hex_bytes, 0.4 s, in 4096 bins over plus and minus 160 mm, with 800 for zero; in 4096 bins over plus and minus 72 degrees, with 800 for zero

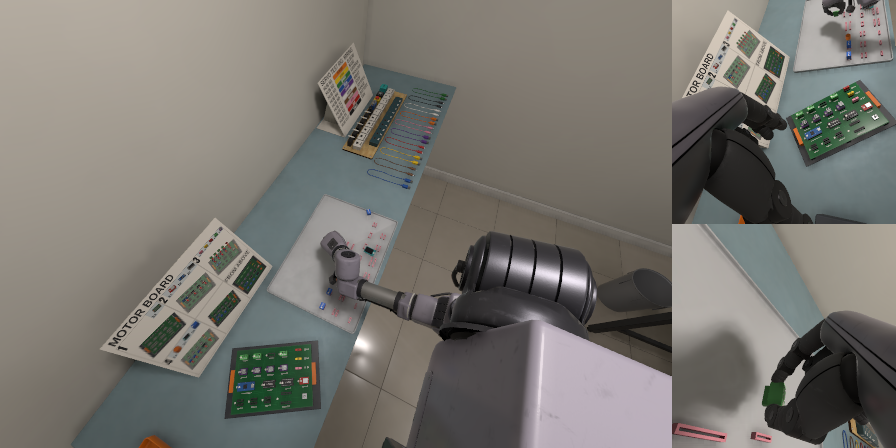R -2 875 400, 25 89 38, -73 -8 68, 9, tips 15 30 124, 22 63 125, 5 45 65, -12 42 58, -28 39 52. L -290 566 -237, 17 97 -17, 14 -20 -97, 96, tips 15 12 123, 26 -105 124, 5 -106 125, -16 -106 122, -40 -102 103. Base. Head -64 60. Camera 936, 0 87 50, 100 0 0

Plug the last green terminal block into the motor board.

8C188A8767B066D7F8FFF800800800800800800800800800800800800800800800800800800800800800000800800800800800800800800800800800800800800800800800800800800
